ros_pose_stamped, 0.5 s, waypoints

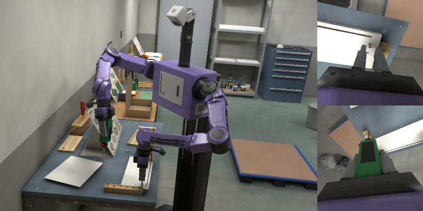R 533 46 272, 0 26 -97, -84 -53 -14, 46. L 409 177 68, 0 0 -100, 64 77 0, 22. Base. Camera 1152 1204 878, -58 -74 -33, -80 60 7
right_pose: {position: {x: 0.5325, y: 0.0464, z: 0.2721}, orientation: {x: -0.873, y: 0.471, z: 0.062, w: 0.114}}
right_gripper: {position: 0.0462}
left_pose: {position: {x: 0.4086, y: 0.1768, z: 0.0685}, orientation: {x: 0.339, y: 0.941, z: 0.001, w: 0.002}}
left_gripper: {position: 0.0223}
base: {forward: 0.0000, left: 0.0000, turn_left: 0.000}

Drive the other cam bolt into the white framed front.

right_pose: {position: {x: 0.5562, y: 0.1158, z: 0.2354}, orientation: {x: -0.816, y: 0.566, z: 0.094, w: 0.069}}
right_gripper: {position: 0.0361}
left_pose: {position: {x: 0.4082, y: 0.1767, z: 0.0687}, orientation: {x: 0.339, y: 0.941, z: 0.001, w: 0.002}}
